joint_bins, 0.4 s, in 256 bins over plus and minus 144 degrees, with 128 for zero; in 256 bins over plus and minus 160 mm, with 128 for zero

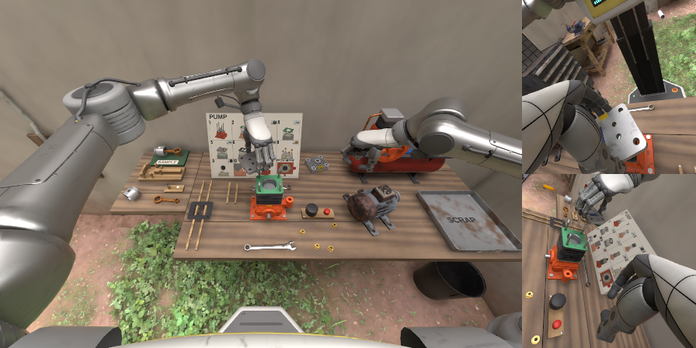R joints 38 82 -39 128 85 -53 1, 549 -298 276, 0 0 -100, 62 79 0, 9, tips 17 32 122, 18 69 124, 7 47 80, -11 43 71. L joints 83 31 -70 79 124 -94 -83, 586 23 268, -5 9 -100, 87 50 0, 78, tips 11 -4 134, 25 -98 135, 7 -99 135, -11 -99 131. Torso joints 776. Base. Head 0 49. Camera 136 -2 712, 66 0 -75, 0 -100 0

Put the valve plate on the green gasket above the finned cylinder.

128 128 128 128 128 128 128 24 128 128 128 128 128 128 128 128 128 128 128 128 130 120 126 125 126 120 114 156 128 129 128 128 128 128 128 128 128 128 128 128 130 128 128 128 128 128
